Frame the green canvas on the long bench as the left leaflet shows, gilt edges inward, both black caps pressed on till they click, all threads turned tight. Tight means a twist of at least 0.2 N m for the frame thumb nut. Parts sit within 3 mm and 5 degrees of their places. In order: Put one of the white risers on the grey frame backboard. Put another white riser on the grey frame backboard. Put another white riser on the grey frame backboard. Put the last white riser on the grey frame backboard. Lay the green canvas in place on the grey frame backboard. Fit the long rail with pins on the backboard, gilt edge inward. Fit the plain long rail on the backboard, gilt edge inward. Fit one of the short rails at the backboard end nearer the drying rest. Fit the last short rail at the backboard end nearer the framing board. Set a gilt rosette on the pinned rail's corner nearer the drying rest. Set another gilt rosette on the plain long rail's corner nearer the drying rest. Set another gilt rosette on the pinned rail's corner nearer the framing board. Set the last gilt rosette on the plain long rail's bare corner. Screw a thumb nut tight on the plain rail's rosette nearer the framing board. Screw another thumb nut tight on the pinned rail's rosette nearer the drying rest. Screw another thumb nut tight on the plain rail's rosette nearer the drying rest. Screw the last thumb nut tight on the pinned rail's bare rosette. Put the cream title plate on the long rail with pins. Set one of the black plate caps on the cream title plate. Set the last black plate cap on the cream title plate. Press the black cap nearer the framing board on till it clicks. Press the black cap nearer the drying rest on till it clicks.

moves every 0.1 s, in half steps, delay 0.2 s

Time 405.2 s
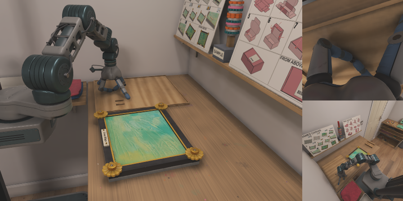C526 R450631540501600501571499570010t500486627i632500630m500515627r369500631e436528480

R509504491e505508491
R508494493
R506486494i492500508r507500507
R504482497i492500507r507500507
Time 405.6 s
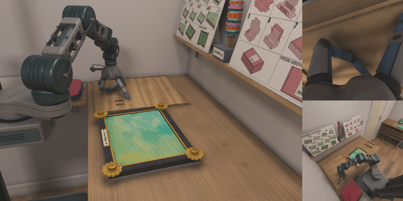C526 R451630539500600500572500570009t500486627i628500634m500515627r372500635e436528478

R501478498i493500506r506500506
R500484500i493500506r507500506
R500494500i494500505r507500506
Ri494500504r506500505
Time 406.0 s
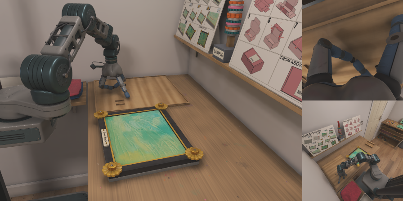C526 R451626539500600500572500570009t500486627i620500642m500515627r380500642e436526477

Ri494500505r505500504
Ri495500504r502500501
hold
Ri494500504
